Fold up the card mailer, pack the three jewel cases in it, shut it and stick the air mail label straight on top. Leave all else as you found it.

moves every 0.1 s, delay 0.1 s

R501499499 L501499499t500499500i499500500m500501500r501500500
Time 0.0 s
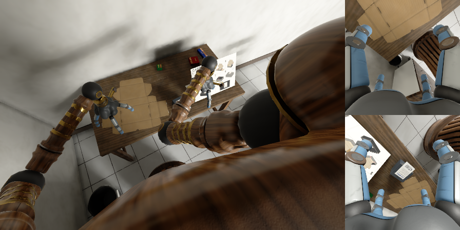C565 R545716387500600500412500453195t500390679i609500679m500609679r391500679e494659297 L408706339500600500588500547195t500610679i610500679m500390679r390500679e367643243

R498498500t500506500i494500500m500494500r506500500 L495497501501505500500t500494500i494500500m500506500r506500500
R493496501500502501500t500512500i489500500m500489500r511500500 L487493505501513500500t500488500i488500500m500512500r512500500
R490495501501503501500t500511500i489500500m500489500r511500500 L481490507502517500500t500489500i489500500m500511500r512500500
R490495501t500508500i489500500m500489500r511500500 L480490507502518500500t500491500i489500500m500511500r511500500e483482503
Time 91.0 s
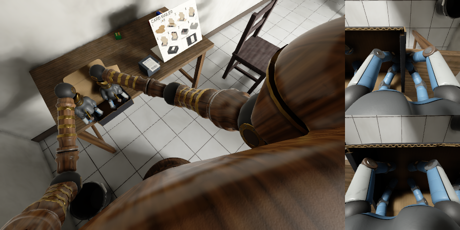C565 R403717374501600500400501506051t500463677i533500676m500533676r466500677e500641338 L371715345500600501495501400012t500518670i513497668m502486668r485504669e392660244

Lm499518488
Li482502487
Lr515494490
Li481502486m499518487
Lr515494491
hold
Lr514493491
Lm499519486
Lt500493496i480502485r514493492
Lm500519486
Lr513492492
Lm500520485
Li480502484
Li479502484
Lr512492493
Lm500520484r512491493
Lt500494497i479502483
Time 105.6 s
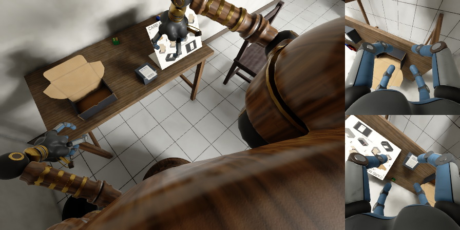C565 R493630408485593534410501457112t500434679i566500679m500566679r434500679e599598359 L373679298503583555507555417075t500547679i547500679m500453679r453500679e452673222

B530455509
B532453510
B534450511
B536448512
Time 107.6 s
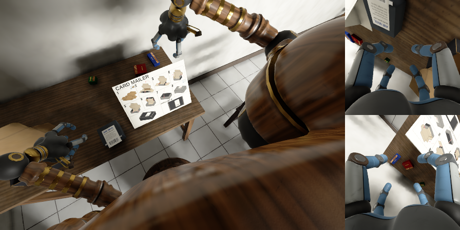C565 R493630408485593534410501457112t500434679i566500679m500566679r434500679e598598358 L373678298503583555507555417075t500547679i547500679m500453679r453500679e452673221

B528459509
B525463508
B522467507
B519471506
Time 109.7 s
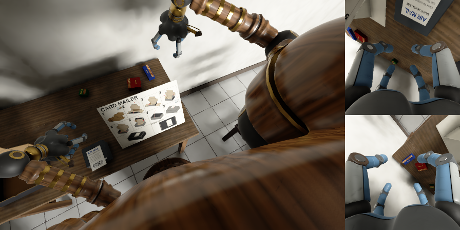C565 R493630408485593534410501457112t500434679i566500679m500566679r434500679e599598362 L372679302503584554507553416075t500547679i547500679m500453679r453500679e449673223

L483508545494499501500
L483507544494498501500
L484507544495498501500
L485507544495499501500e434484510
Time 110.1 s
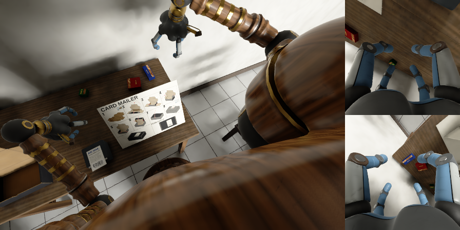C565 R493630408485593534410501457112t500434679i566500679m500566679r434500679e600598361 L365683321500590544509543410075t500547679i547500679m500453679r453500679e421673221

L484506544495499502500e437480517
L483507544495499501500
L484507545495499501500
L484506545495499501500
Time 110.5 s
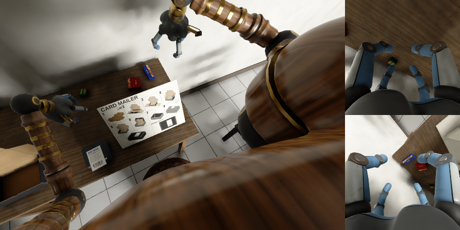C565 R493630408485593534410501457112t500434679i566500679m500566679r434500679e600598361 L357687341498594534510534406075t500547679i547500679m500453679r453500679e394664229

L484506544495499502500
L484507545495499502500
L484507545495499501500e475466545
L484506545495498501500e480463548
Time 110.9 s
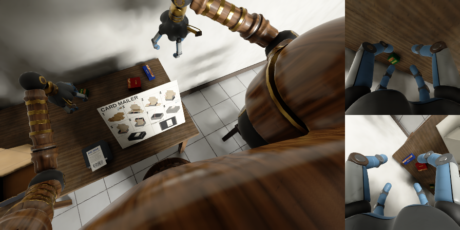C565 R494630407485593534410501457112t500434679i566500679m500566679r434500679e600598361 L350691361496597524511524404075t500547679i547500679m500453679r453500679e378651246

L485506543495498502500e488462550
L486506540496499502500e495462550
L486505537496499502500e500461549
L490503527
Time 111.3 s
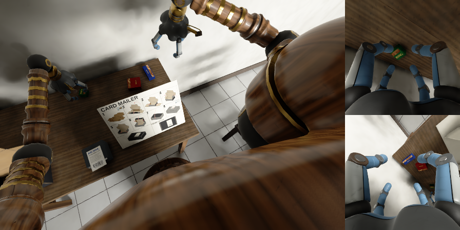C565 R494630407485593534410501457112t500434679i566500679m500566679r434500679e600598361 L343695380495599515512515402075t500547679i547500679m500453679r453500679e372634268

L497500512500500501500
hold
hold
L499499498
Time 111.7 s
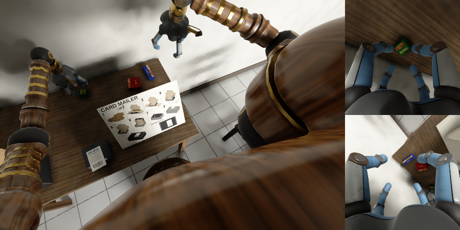C565 R494630407485593534410501457112t500434679i566500679m500566679r434500679e600598360 L341696387493599512513512402075t500547679i547500679m500453679r453500679e372627277

hold
hold
L499500499
hold
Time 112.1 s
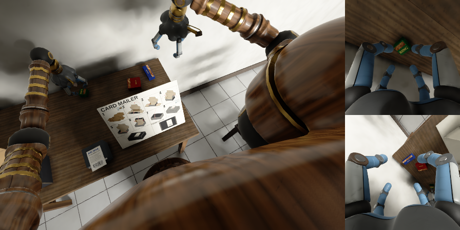C565 R494630407485593534410501457112t500434679i566500679m500566679r434500679e600598361 L341696387493599512513513402075t500547679i547500679m500453679r453500679e372627277

hold
hold
L500499499e498493504
Le492489503
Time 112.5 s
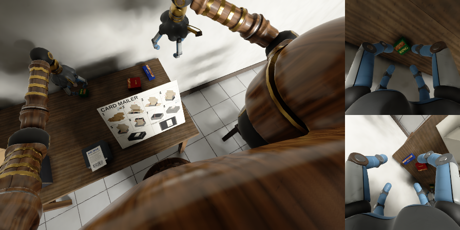C565 R494630407485593534410501457112t500434679i566500679m500566679r434500679e600598361 L341696388493599512513513402075t500547679i547500679m500453679r453500679e372627277

Le488486501
Le487484501
Le488483502
Le489483503
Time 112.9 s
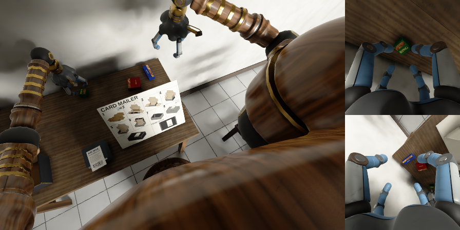C565 R494630407485593534410501457112t500434679i566500679m500566679r434500679e600598361 L341696388493599512513513402075t500547679i547500679m500453679r453500679e367622276

Le489482503
Le490482504
Le491481505
Le492481505
